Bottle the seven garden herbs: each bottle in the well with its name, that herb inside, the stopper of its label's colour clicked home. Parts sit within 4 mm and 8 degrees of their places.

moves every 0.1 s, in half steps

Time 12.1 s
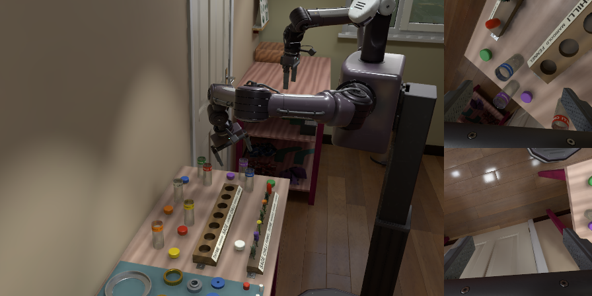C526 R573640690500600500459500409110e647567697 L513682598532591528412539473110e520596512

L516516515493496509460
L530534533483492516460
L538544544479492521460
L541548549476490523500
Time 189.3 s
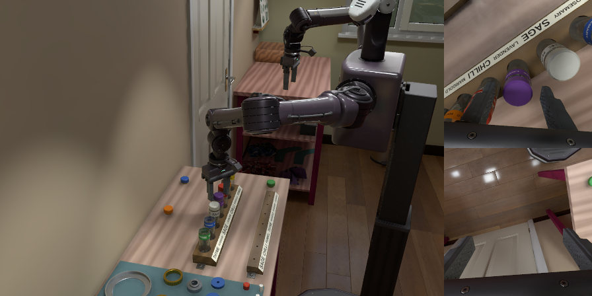C526 R573641689500600500459500409110e647566697 L497701560499600502421500439056e525599498

L511470508
L519450519e499476508
L540464544500502500500
L560486570
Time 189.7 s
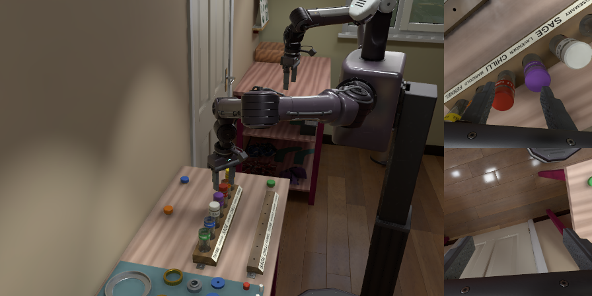C526 R573641689500600500459500409110e647566697 L502694566499600502420500440056e524595500

L571498579
L571502579e477500575
L569514577e478504582
L566526574500500500500e479518584
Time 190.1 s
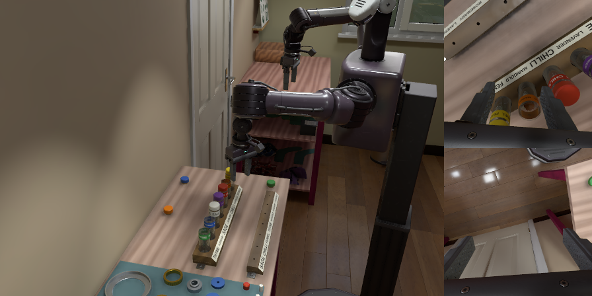C526 R573641690500600500459500409110e647566697 L519696586499600501420500440056e519596515

L566536573e484524591
L564540570500500498500
L562540570
L564542570500502500500
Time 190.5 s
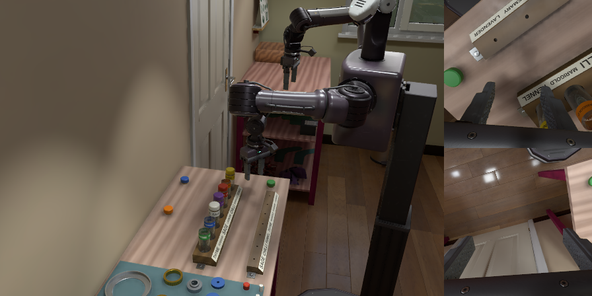C526 R574641689500600500459500409110e647566697 L533705602500600500420500440056e517602535

L564542570500502500500
L562540570e519532592
L561540568
L557540563
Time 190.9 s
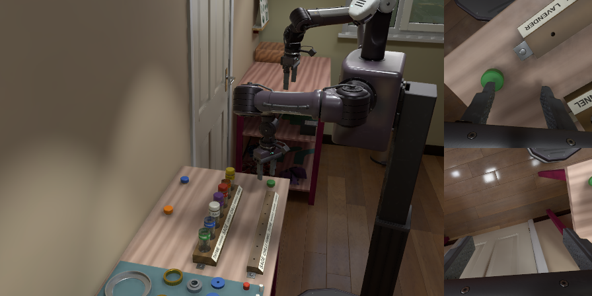C526 R574641690500600500459500409110e647566697 L545713616500600500420500440056e521610555

L546538547
L530534531500500500500
L514520512
hold
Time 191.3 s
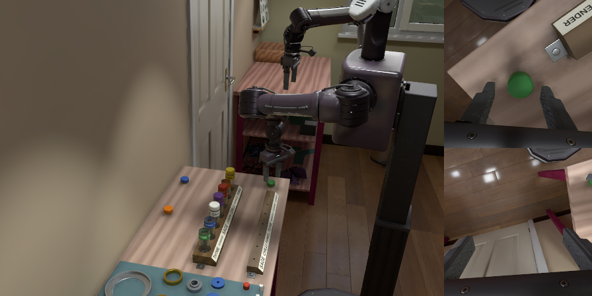C526 R574641690500600500459500409110e647565697 L552721625500600499420500440056e526617565

hold
hold
hold
hold
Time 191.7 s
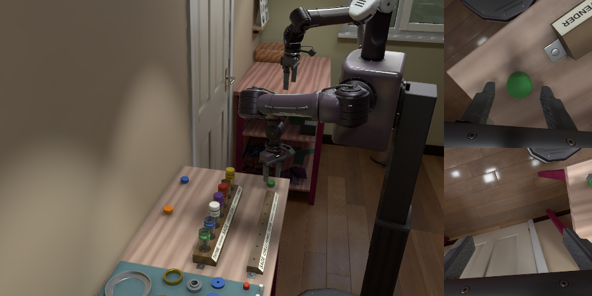C526 R574641689500600500459500409110e647566697 L552720624500600500420500440056e526617565

L498510498
L496522497
L498524498
L500518498
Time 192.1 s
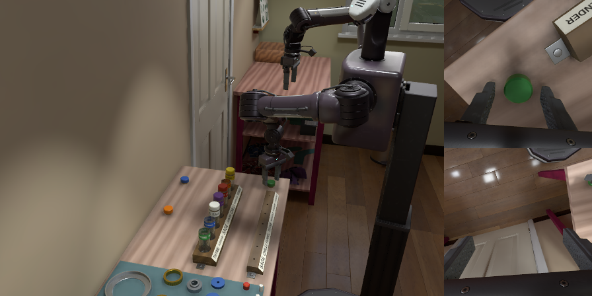C526 R574641689500600500459500409110e647566697 L551725625500600500420500440056e526619565

hold
L500502498
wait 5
L501498496
hold
hold
hold
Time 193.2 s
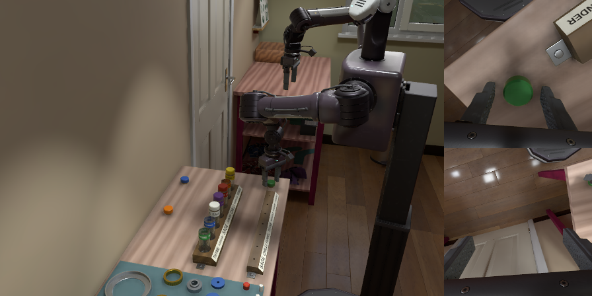C526 R574641689500600500459500409110e647566697 L551726625500600500420500440056e526620565

L500498498502500500460
L500498498502500500460
L501498496500500500460
hold
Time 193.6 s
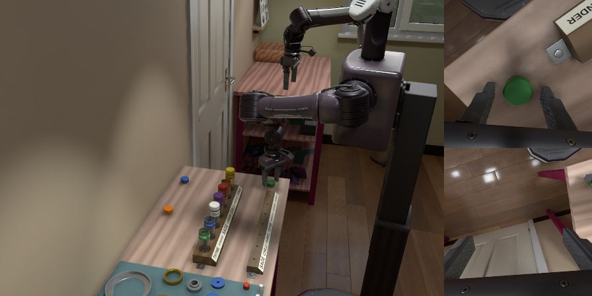C526 R574641689500600500459500409110e647566697 L551726624500600500420500440056e526620565

hold
L500500498500500500460
L500500498500500500465
hold
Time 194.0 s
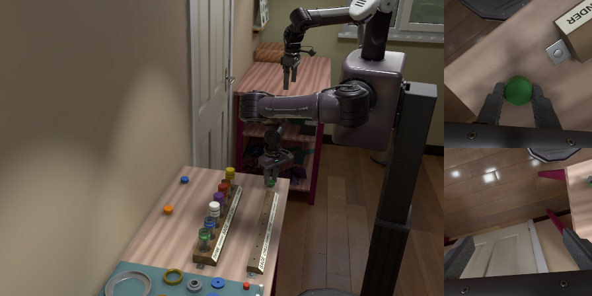C526 R574641689500600500459500409110e647566697 L551726625500600500420500440033e526620565

L496488487e493484493
L485468467
L470454445
L459454423
